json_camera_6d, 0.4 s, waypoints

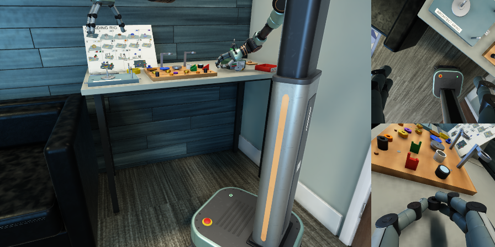R 201 -358 1427, -87 46 20, -26 -75 61, 11, tips 0 -15 145, 12 11 146, -12 16 147. L -310 -375 933, 1 92 39, 62 -31 72, 126, tips 0 75 145, 12 -74 147, -12 -74 147. Base. Camera 1124, -1 -92 -39
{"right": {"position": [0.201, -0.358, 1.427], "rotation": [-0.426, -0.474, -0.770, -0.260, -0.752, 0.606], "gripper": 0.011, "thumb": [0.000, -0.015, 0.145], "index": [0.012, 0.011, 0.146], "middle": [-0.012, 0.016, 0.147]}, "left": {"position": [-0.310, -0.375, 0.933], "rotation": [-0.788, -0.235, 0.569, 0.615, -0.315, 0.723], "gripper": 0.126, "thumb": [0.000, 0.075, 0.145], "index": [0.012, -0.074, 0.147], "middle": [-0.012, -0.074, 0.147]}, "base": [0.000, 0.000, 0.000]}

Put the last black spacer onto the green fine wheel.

{"right": {"position": [0.189, -0.361, 1.434], "rotation": [-0.471, -0.639, -0.608, 0.026, -0.699, 0.715], "gripper": 0.000, "thumb": [0.000, -0.005, 0.141], "index": [0.012, 0.009, 0.145], "middle": [-0.012, 0.003, 0.142]}, "left": {"position": [-0.310, -0.375, 0.933], "rotation": [-0.788, -0.236, 0.569, 0.615, -0.316, 0.722], "gripper": 0.126, "thumb": [0.000, 0.075, 0.145], "index": [0.012, -0.074, 0.147], "middle": [-0.012, -0.074, 0.147]}, "base": [-0.001, 0.000, 0.000]}
